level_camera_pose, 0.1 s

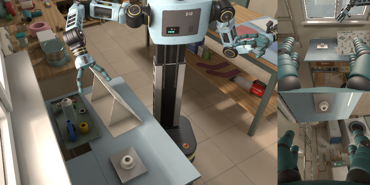R -213 636 812, 37 78 -51, 87 -10 47, 112, tips 19 -66 131, 19 66 131, -19 66 131, -19 -66 131. L 490 566 976, -88 7 -46, -46 2 89, 112, tips 19 66 131, 19 -66 131, -19 -66 131, -19 66 131. Base. Camera 1015, -2 65 76, 100 3 0
R447659453537578449587490547112t500500500i500500500m500500500r500500500 L622641494412507454454502589112t500500500i500500500m500500500r500500500 B500500500

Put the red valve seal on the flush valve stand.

R409676490496600496586506551112
